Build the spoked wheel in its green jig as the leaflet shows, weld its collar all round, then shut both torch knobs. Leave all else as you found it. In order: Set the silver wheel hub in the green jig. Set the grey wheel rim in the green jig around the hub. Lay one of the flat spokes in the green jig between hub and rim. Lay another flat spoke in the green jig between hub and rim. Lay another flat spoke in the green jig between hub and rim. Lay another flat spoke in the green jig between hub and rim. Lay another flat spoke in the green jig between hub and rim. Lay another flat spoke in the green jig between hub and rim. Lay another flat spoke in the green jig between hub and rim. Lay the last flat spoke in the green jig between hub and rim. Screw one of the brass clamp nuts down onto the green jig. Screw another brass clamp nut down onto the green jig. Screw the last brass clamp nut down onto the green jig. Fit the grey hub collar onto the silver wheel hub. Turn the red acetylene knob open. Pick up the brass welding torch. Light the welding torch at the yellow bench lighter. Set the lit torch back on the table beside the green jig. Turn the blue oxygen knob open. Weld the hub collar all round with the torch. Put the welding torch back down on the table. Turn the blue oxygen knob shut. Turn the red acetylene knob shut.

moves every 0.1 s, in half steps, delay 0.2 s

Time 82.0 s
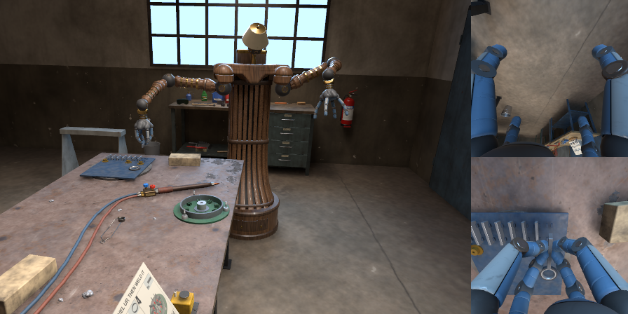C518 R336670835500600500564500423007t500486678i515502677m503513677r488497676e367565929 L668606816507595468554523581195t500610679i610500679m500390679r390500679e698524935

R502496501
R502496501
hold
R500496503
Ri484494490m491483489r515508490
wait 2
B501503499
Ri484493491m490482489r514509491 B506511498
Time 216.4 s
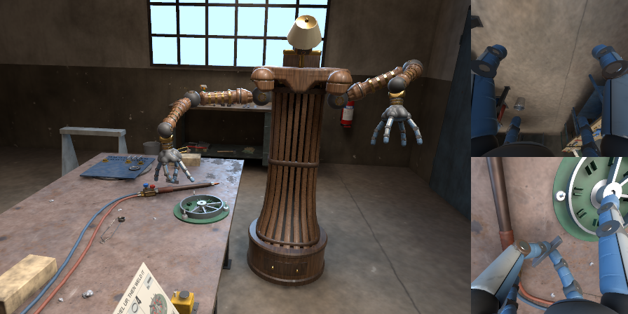C518 R419677674513599496467500406001t500490678i624500674m500510678r385500677e432579778 L700606642499595468574523564195t500610679i610500679m500390679r390500679e761523750

R575504417499452502500
R574506421499450502500e533510401
R570510423499452502500e537512405
R562516432499460502500e539518412
R538532462500476500500e530524441
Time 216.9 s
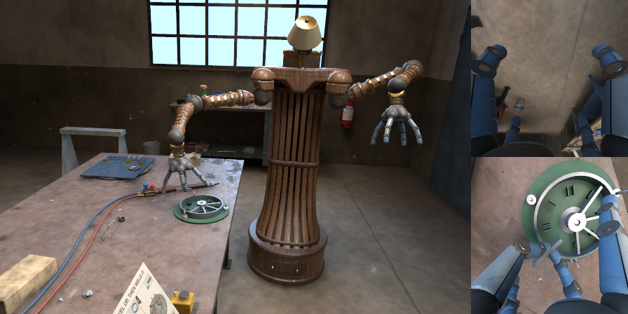C518 R439680651514599502514500401001t500490678i624500674m500510678r385500677e438583752 L700606642499595468574523564195t500610679i610500679m500390679r390500679e761523750

R513540488
R500536503497500500500
R499522504
R500510503
hold
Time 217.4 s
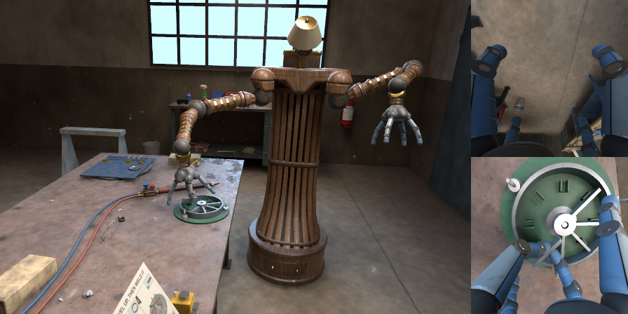C518 R445689643514599504529500404001t500490678i624500674m500510678r385500677e444589740 L700606643499595468574523564195t500610679i610500679m500390679r390500679e761524751

hold
hold
hold
R500496503500498500500
R497502503
R497514503
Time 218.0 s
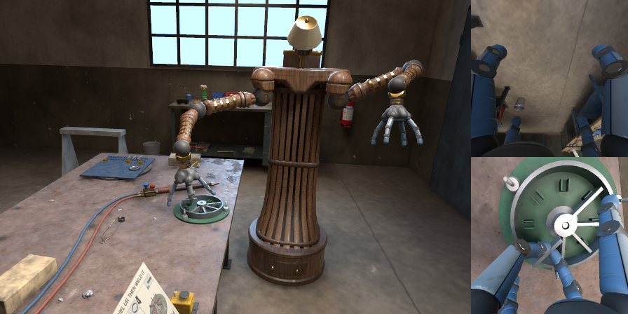C518 R445690643513599504529500404001t500490678i624500674m500510678r385500677e444590740 L700606643499595468574523564195t500610679i610500679m500390679r390500679e761524750

R497524503
R499528502
R500526503
R500522503e508510488
R500518503
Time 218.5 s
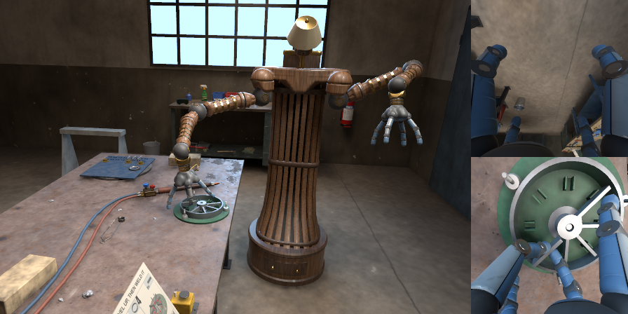C518 R445696643514599504530500405001t500490678i624500674m500510678r385500677e445594739 L700606642499595468574523564195t500610679i610500679m500390679r390500679e761524750

R502516501
R500514503
hold
hold
hold
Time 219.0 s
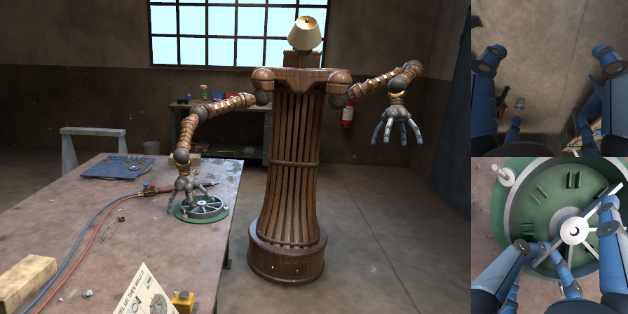C518 R445700643514599504530500405001t500490678i624500674m500510678r385500677e446596739 L700606643499595468574523564195t500610679i610500679m500390679r390500679e761524750

Rt500518488i504500497m499472479
Rt500506496i502500499m500490494
Rt500499500i501500500m500501500
Rt500499500m500501500
Rt500498500m500501500
Ri499500500m500502499
Rt500496500i504500498m500504500r494500497
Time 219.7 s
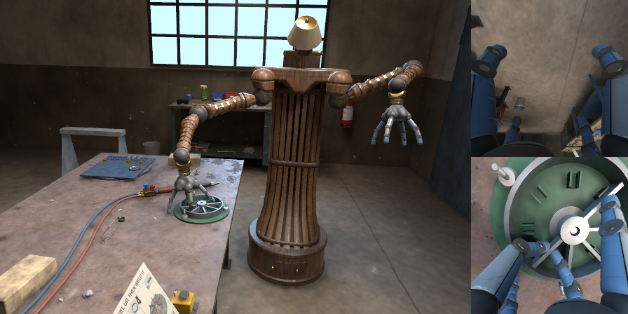C518 R445700643513599504530500405005t500488678i624500674m500512679r385500677e446596739 L700606643499595468574523564195t500610679i610500679m500390679r390500679e761524750

Ri503500498m500505500
R502498501t500498500i506500497m500503500r491500495
Rt500499500i512500491r484500491
Ri513500491m500501500r481500488
Rt500499501i512500491r483500488
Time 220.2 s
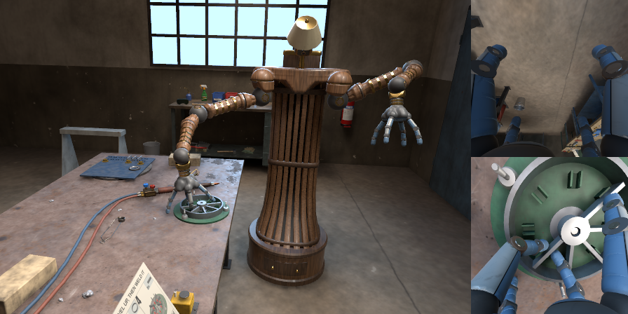C518 R445701643513599504530500405014t500484678i628500672m500517678r377500674e446596739 L700606643499595468574523564195t500610679i610500679m500390679r390500679e761524750

Ri510500492r488500491
Ri506500495r493500494
Rr496500496
Ri503500497r498500498
hold
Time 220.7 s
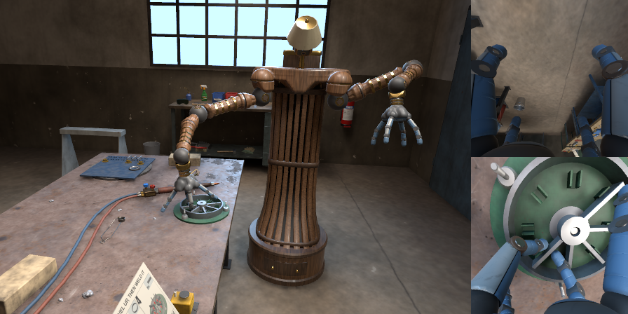C518 R445701643513599504530500405015t500483679i643500661m500518678r356500659e446596739 L700606643499595468574523564195t500610679i610500679m500390679r390500679e761524750

hold
R499500502
hold
hold
hold
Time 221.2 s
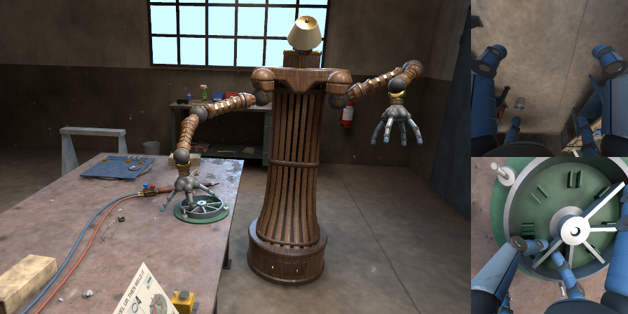C518 R445701643513599504530500405016t500483679i646500658m500518678r354500657e446596739 L700606643499595468574523564195t500610679i610500679m500390679r390500679e761524750

R500478503
R500454503
R500428503e490460505
R502412501e490448502
R500402500e492446503
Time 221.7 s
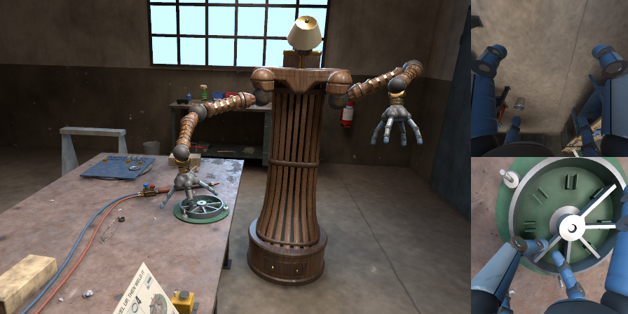C518 R445692643513599504530500405016t500483679i646500658m500518678r354500657e444591740 L700606643499595468574523564195t500610679i610500679m500390679r390500679e761524750

R502406501e493452505
R502426501e497466500
R502450501e501478496
R500476503
R499494502
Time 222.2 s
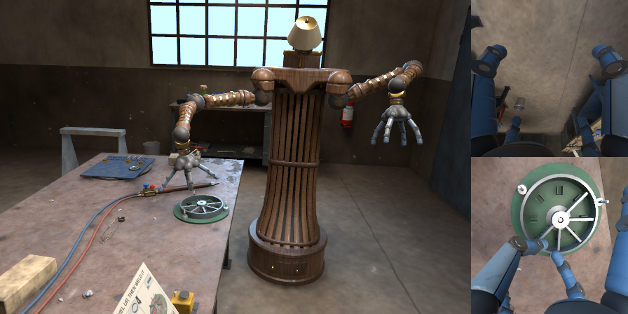C518 R445672643513599504530499405016t500483679i646500658m500518678r354500657e442580743 L700606643499595468574523564195t500610679i610500679m500390679r390500679e761524750

hold
hold
hold
B496499501
B488497503
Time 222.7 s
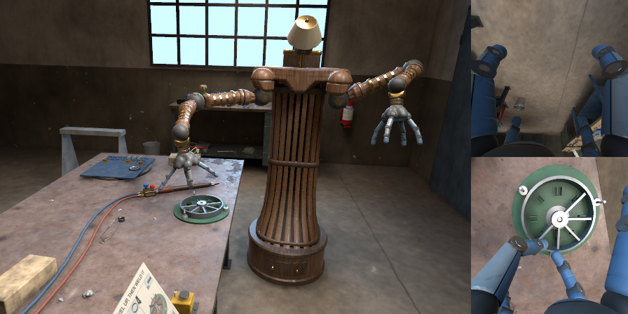C518 R444670643513599504530500405016t500483679i646500658m500518678r354500657e442578743 L700606642499595468574523564195t500610679i610500679m500390679r390500679e761523750

B479495506
B471494508
B463492509
B456490511
B450488513
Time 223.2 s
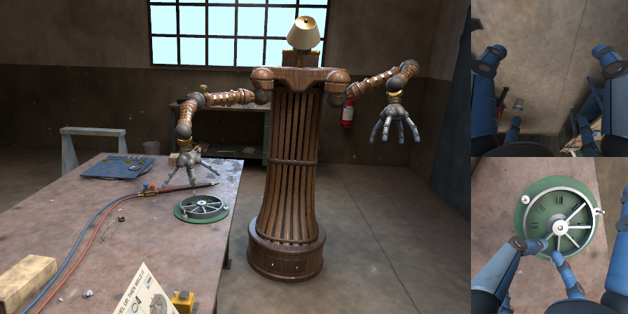C518 R447670651513599504532500405016t500483679i646500658m500518678r354500657e442578749 L703606655499595468572523565195t500610679i610500679m500390679r390500679e762523762

B445487514
B440486515
B437486517
B435485518
B434484517
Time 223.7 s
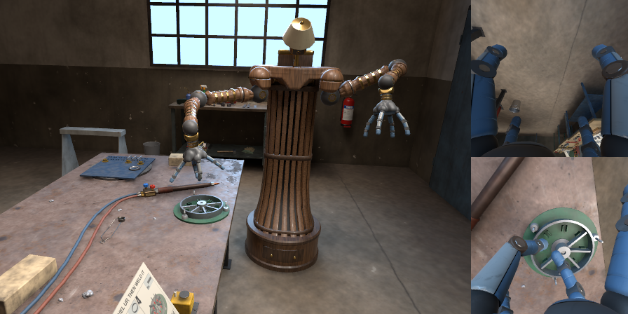C518 R453670673513599505537500407016t500483679i646500658m500518678r354500657e443578770 L708606691501595468569523569195t500610679i610500679m500390679r390500679e761523799

B433484517
R499500502 B434485517
B437485517
B440486516
B444487515
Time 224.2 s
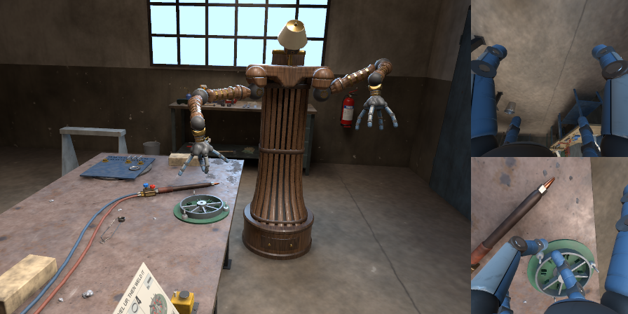C518 R459670701513599506543500410016t500483679i646500658m500518678r354500657e443578796 L713606736503595468564523573195t500610679i610500679m500390679r390500679e758523846

B449488513
B455490512
B462492510
B470493508
B478495505
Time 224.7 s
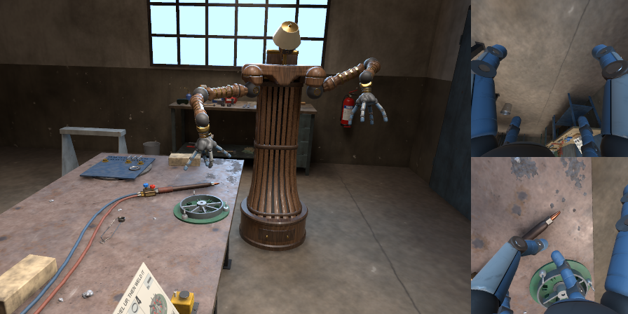C518 R463670724513599506548500412016t500483679i646500658m500518678r354500657e441578820 L714606773505595468560523577195t500610679i610500679m500390679r390500679e753523890

B487497503
B494498502
B496494502
B492484502
B485472504
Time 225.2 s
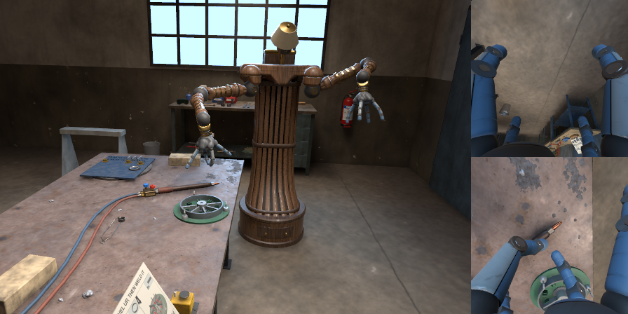C518 R463670729512599507549500413016t500483679i646500658m500518678r354500657e441578825 L714606781505595468559523577195t500610679i610500679m500390679r390500679e751523898

B478462506
B474454506
B472449506
B471447508
B471447508
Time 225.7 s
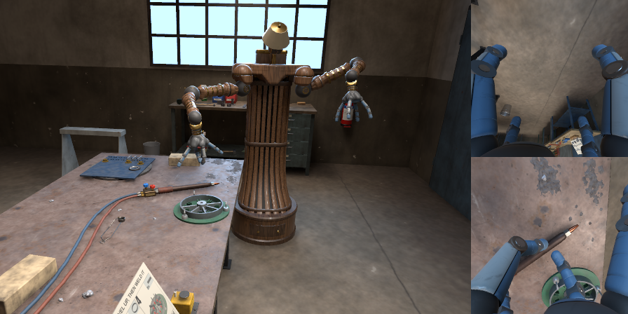C518 R444670738512599507551500414016t500483679i646500658m500518678r354500657e419578834 L694606796506595468557523579195t500610679i610500679m500390679r390500679e729523914

B473451507
B476457506
B481464505
B486474504
B492486502
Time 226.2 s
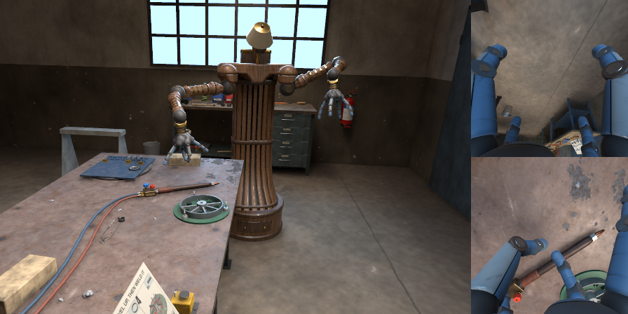C518 R424670747512599507553500415016t500483679i646500658m500518678r354500657e399578841 L672606810507595468555523580195t500610679i610500679m500390679r390500679e707523928

hold
hold
hold
hold
hold
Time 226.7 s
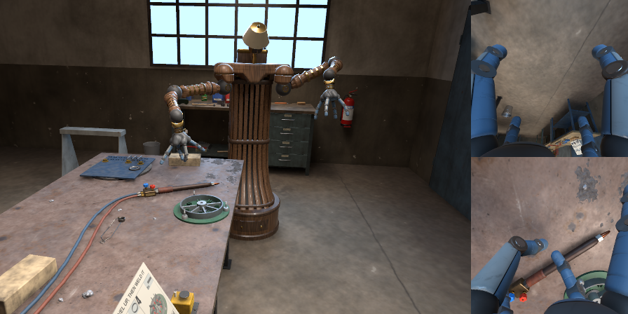C518 R421670748512599508554500416016t500483679i646500658m500518678r354500657e393578843 L669607813507595468555523580195t500610679i610500679m500390679r390500679e699523932

hold
hold
hold
hold
hold
